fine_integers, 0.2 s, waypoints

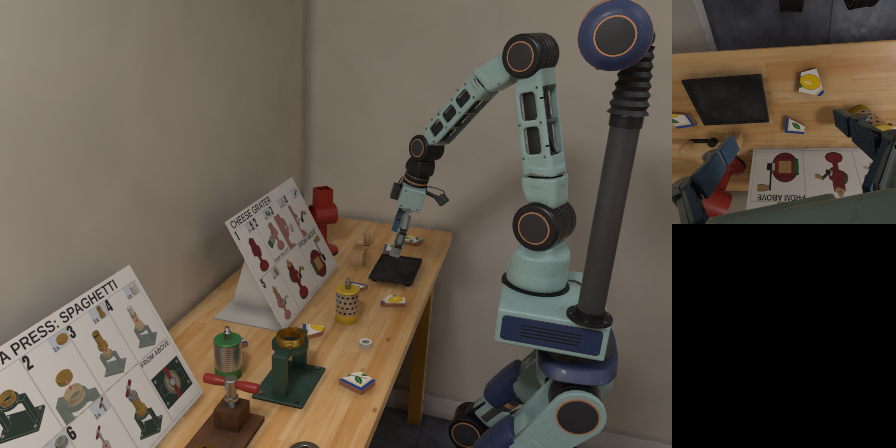R 396 -164 150, 24 -4 -97, -21 97 -9, 138. Base. Camera 70 1398 782, 28 -90 -34, -95 -31 3
39619,-16396,14978,-3203,28865,-980,13800,0,0,0

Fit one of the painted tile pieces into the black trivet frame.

39687,-16417,15018,-3261,28861,-995,13800,-5,28,-2
